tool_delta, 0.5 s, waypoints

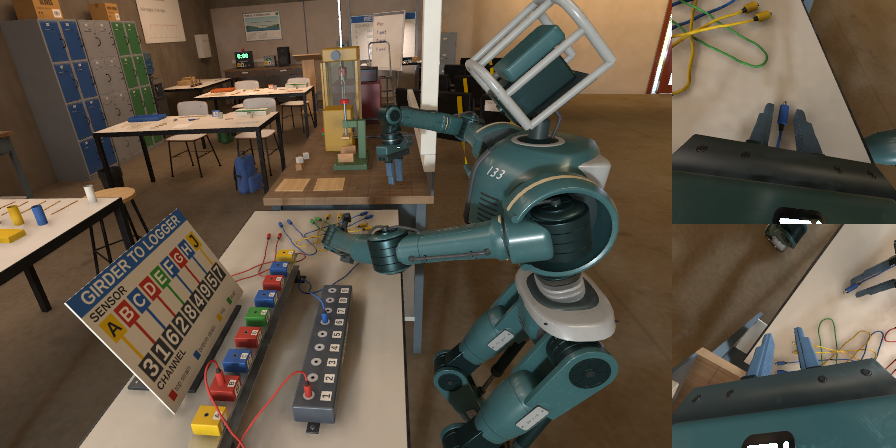R 170 453 1292, 8 99 -7, -73 1 -68, 29. L 40 646 1141, 37 64 68, 88 0 -47, 29. Base. Camera 672, -3 42 91, 100 6 0

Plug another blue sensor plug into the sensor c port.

R500500500 L493500510500500500500 B500500500
